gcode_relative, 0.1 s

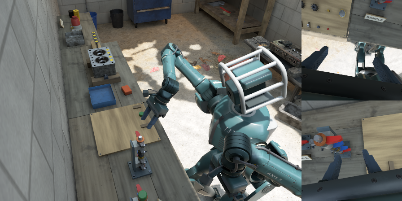R 432 -137 1027, 56 9 -83, 16 -99 0, 52. L 329 332 1155, 0 0 -100, 0 -100 0, 110. Base. Camera 642 637 1844, -22 -73 -65, -96 29 0

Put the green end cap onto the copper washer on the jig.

T1 G91 G1 X-2.7 Y-20.1 Z-10.3 A-0.5 B2.7 C1.8 S52.6
